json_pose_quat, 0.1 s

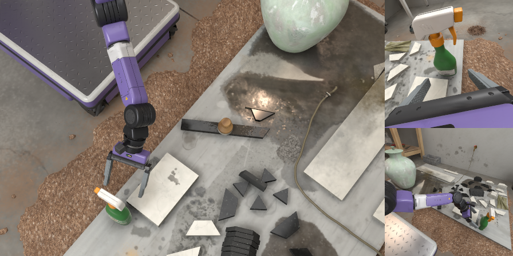R 654 -399 144, 21 -66 -72, -95 -31 1, 110. Camera 1117 -647 1731, -24 32 -92, 79 61 0
{"arm": {"position": [0.654, -0.399, 0.144], "rotation": [0.222, 0.753, -0.542, 0.300], "gripper": 0.110}}

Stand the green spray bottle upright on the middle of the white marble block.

{"arm": {"position": [0.658, -0.401, 0.147], "rotation": [0.220, 0.753, -0.543, 0.300]}}
